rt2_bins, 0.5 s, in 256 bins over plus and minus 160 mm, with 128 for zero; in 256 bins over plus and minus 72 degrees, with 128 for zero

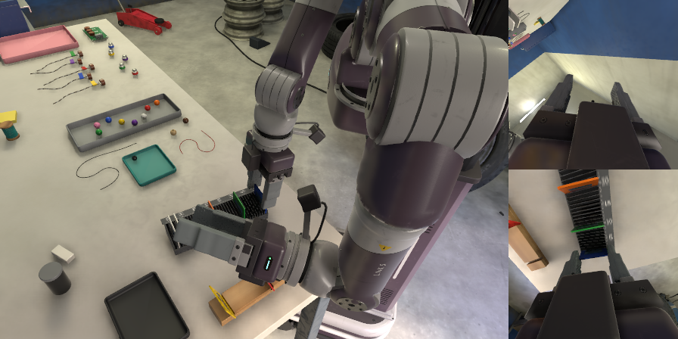R 216 312 52, 7 8 -99, 73 -69 0, 49. L 249 514 182, 98 6 17, -15 78 60, 72. Camera 85 765 559, 23 -69 -69, -94 -33 2

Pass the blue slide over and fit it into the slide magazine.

0 128 128 129 128 128 127 80 128 128 128 128 128 128 61
